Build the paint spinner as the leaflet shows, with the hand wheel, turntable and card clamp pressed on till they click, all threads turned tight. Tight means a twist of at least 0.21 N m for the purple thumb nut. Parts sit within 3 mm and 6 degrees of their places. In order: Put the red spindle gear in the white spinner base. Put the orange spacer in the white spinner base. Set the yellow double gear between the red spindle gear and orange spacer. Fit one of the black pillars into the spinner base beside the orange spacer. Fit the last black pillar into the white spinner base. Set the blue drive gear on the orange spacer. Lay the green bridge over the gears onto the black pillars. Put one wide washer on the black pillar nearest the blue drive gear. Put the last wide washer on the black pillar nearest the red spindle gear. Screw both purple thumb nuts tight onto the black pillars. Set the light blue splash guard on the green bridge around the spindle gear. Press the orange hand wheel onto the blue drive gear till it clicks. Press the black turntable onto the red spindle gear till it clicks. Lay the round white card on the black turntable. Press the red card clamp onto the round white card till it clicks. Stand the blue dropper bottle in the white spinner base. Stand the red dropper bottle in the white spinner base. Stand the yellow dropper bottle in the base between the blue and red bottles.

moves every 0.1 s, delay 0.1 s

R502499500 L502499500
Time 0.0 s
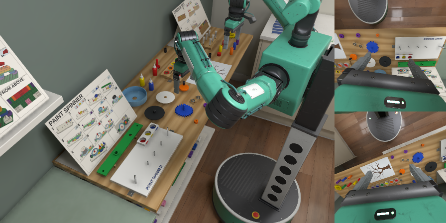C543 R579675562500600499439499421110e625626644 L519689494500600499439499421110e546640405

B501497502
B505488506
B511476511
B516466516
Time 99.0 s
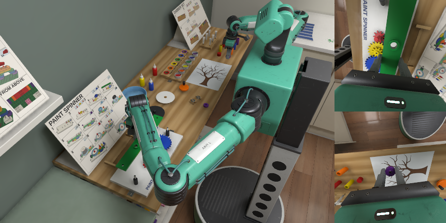C543 R593734625499600500464500407027e687679633 L474736453500600499410500543047e504684367

L523503491
L515504494
L509504496500501500500
L505503497
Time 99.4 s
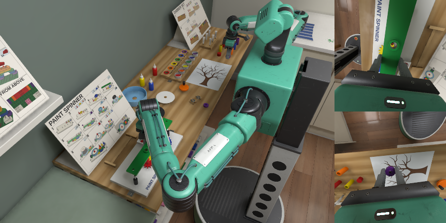C543 R593734625500600500464500407027e687679633 L483737450500600499410501543047e510683362

L503502498
L502501499
L501500500
hold
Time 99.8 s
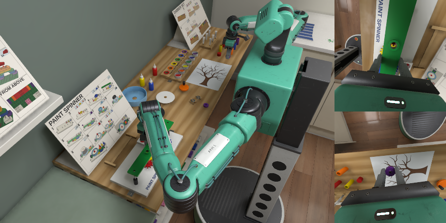C543 R593734625500600500464500407027e687679633 L484739449500600499410501543047e511684361

hold
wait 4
L501507499
L501515499
L500514499
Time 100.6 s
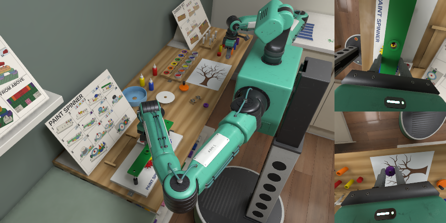C543 R593734625499600500464500407027e687679633 L483740449500600499410501543047e511684361

L500509499
L501507500
L501507500
hold
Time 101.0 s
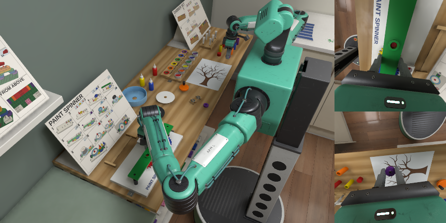C543 R593734625500600500464500407027e687679633 L483746449500600499410501544047e511685361

hold
hold
L501505499
L501511499
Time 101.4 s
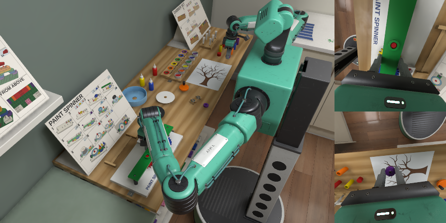C543 R593734625500600500464500407027e687679633 L483747449500600499410501544047e511685361

L501510500
L501506500
hold
L501500499
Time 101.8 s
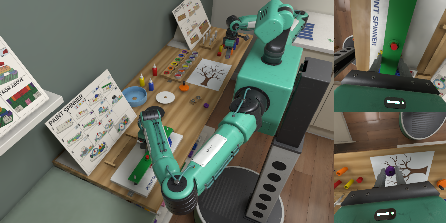C543 R593734625500600500464500407027e687679633 L483751449500600499410501544047e510686362

hold
hold
L501500499500500500510
hold
hold
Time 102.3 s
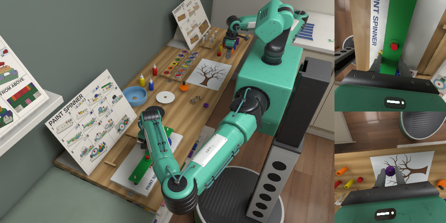C543 R593734625499600500464500407027e687679633 L483751449500600499410501544054e510686361

hold
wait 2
L500487500
L501474501
L506467507500499500500
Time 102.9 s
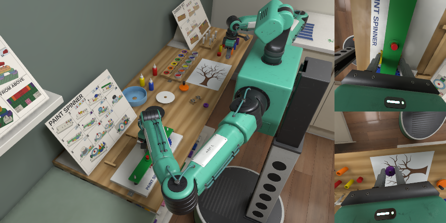C543 R593734625500600500464500407027e687679633 L483749449500600499410501543057e511686361

L511466517500498500473
L518476530500492500500e475498524
L524488540500486499500
L527496545500485499500
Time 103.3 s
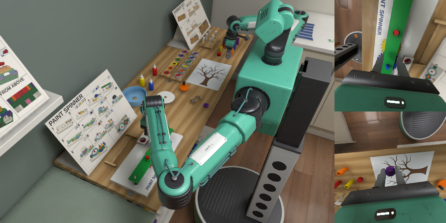C543 R593733625499600500464500407027e687679633 L488736457500600499407500538030e505684366

L528499547500486500500
L528499547500486500500
L528499547501486500500e468504555
L528499547501486500500e472505559
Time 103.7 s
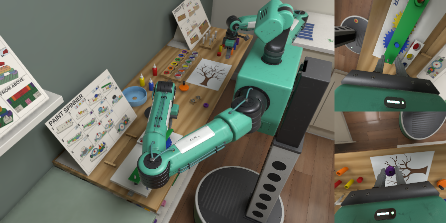C543 R593734625500600500464500407027e687679633 L499735478500600499401500516030e489688387

L528499546500486500500e476507563
L528500546500486499500e481507564
L528499547501486500500e485503564
L527499547501486500500
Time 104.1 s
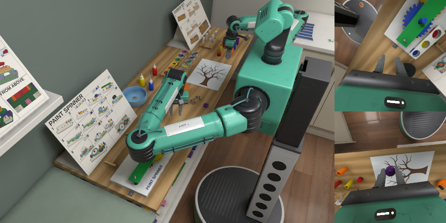C543 R593734626500600500464500407027e687679633 L511735500500600499400500495030e477690415

L528499547501486500500
L528499546501487500500
L528499546501487500500
L527499546501486500500
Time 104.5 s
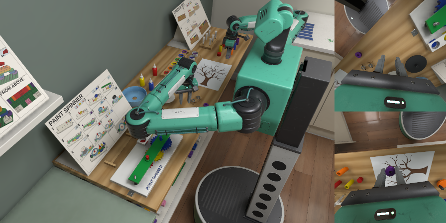C543 R593734626500600500464500407027e687679633 L523735521500600499403500474030e475692444

L527499546501486500500
L527500546501486500500
L527502545501486500500
L524509541501485500500
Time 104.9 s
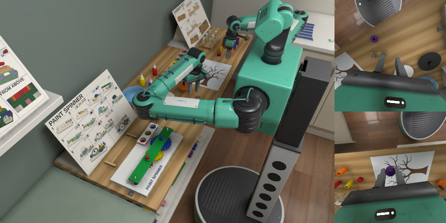C543 R593734626500600500464500407027e687679633 L535735543500600499411499454030e480692470

L520516534501485500500
L513519521501488500500
L507518510501492500500
L502514503501496500500
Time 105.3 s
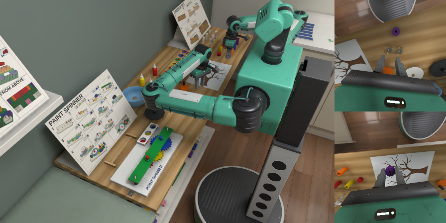C543 R593734626499600500464500407027e687679633 L544741558499600499423499436030e487696486

L501510500501498499500
L500506499500498500500
L500504498
hold
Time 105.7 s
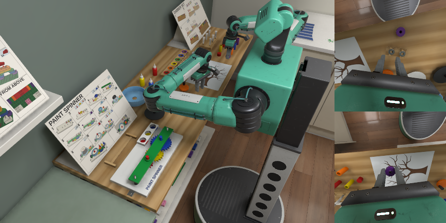C543 R593734625499600500464500407027e687679633 L544747559500600500427499432030e488699486

hold
hold
L500499499
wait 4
L500510498e500502499
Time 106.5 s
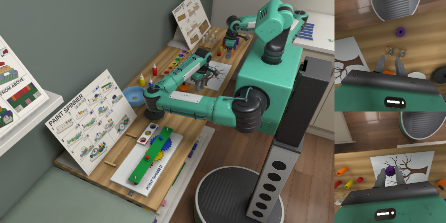C543 R593734626499600500464500407027e687679633 L544747559499600500427499432030e488700486

L500520497500501500500
L499522497500502500500
L500520497
L500516498
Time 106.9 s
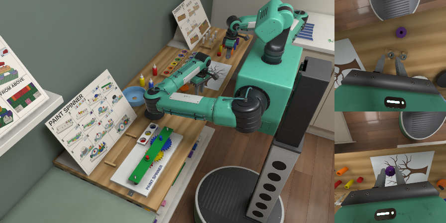C543 R593734626499600500464500407027e687679633 L544754559499600499426499433030e489702485

L500513498
L501507498
L501502499501500500500
L500499499
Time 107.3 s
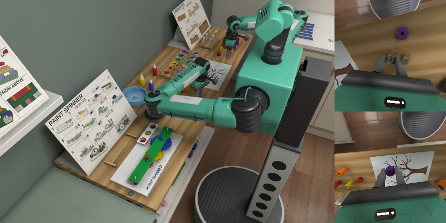C543 R593734626499600500464500407027e687679633 L544760558499600499425499433030e489706484

L500499498500500500470
hold
hold
hold
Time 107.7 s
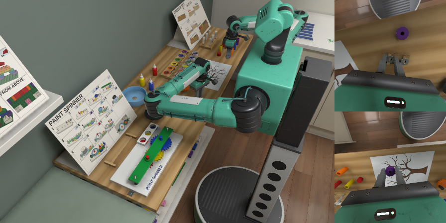C543 R593734626499600500464500407027e687679633 L544760558499600500425499433022e489706484

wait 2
L500487499
L500473498
L498461494
L495455488
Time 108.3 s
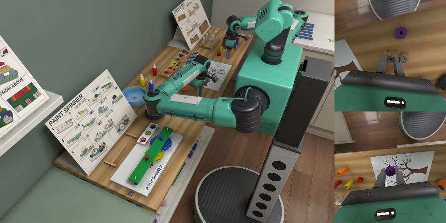C543 R593734626499600500464500407027e687679633 L544755558499600500425500433021e488703484

L488458478500498500500e487476484
L481467467500496500500
L477480458500496500500
L475492453499496499500
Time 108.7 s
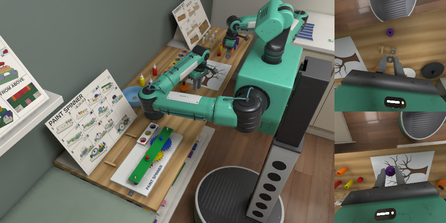C543 R593734626499600500464500407027e687679633 L538737550499600500428500431021e483694477

L473498452499495500500
L473500452499495500500
L473500452499495500500
L474500452500495500500
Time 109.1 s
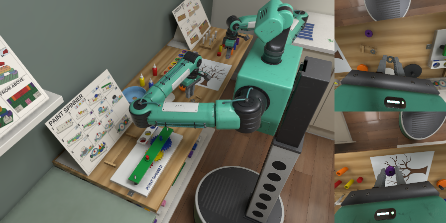C543 R593734625499600500464500407027e687679633 L527735529500600500432500426021e476694453

L474500452500495500500
L473500453499495500500
L473500453499495500500e507494437
L474500453500496500500
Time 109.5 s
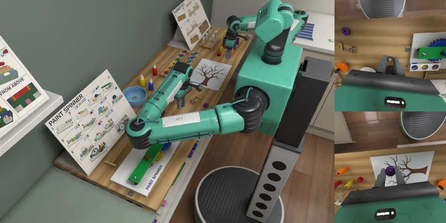C543 R593734625499600500464500407027e687679632 L515735508500600500438500421021e476693425

L476501456500495500500
L479503462499495500500
L484505471499496500500
L489506481
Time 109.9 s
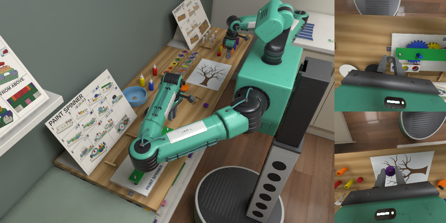C543 R593734625499600500464500407027e687679632 L504736489500600500444500417021e482691400

L494506489500499501500
L498506493
L499504496
L500503498
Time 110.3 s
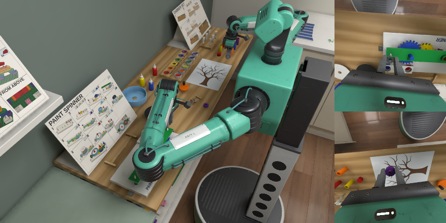C543 R593734625499600500464500407027e687679633 L501739483500600500446500416021e486692392

hold
hold
hold
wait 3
L501504500
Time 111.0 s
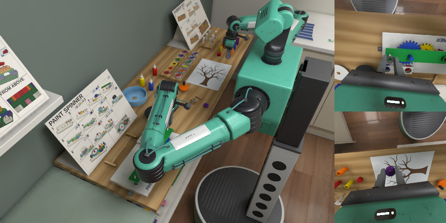C543 R593734625499600500464500407027e687679633 L501740483500600500446500416021e486692392

L501508500
L500508499
L500507499
L499506500
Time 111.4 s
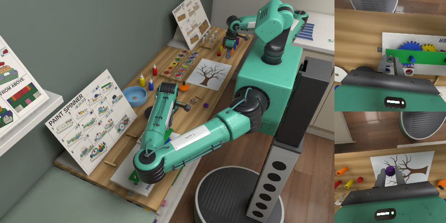C543 R593734625499600500464500407027e687679633 L501743483500600500446500416021e486694392

L498506500
L499506500
L501505499
hold
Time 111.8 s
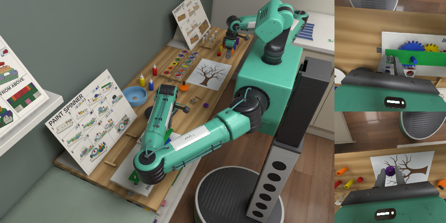C543 R593734625499600500464500407027e687679633 L500746484500600500446500416021e487695392

hold
hold
L501503499
L501506499
L501504499
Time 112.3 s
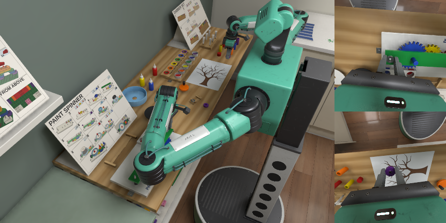C543 R593734625499600500464500407027e687679633 L500747483500600500446499416021e487696392

hold
hold
L501500499500500500512
hold
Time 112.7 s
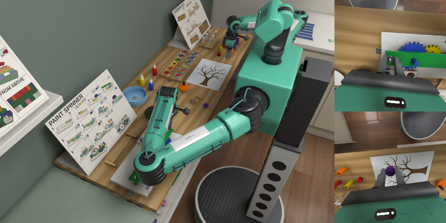C543 R593734625499600500464500407027e687679633 L500748483500600500446499416023e487696392

hold
hold
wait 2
L501487499
L502476502e495487505
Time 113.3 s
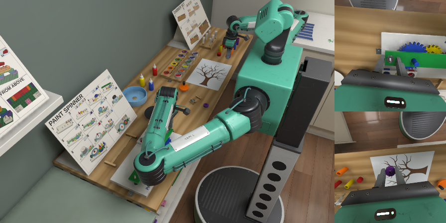C543 R593734625499600500464500407027e687679633 L500748483500600499446499416033e487696392

L508472514500501500500
L516473528500502500500
L521482539500504500500
L524492544500505500500
